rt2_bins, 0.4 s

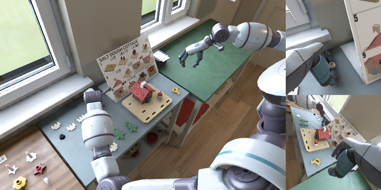R 611 -350 202, 1 0 -100, 76 64 1, 45, tips 21 25 153, 30 91 155, 6 91 154. L 901 163 -1, 0 -31 -95, -100 0 0, 21, tips 24 -30 133, 25 -87 135, 9 -55 92. Base. Camera 226 533 926, 42 -50 -75, -72 -69 6

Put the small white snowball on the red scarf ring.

0 128 128 128 128 128 128 157 128 128 128 128 128 128 128 128 128 128 128 128 128 128 128 222 128 126 128 128 131 128 128 128 128 128 128 128
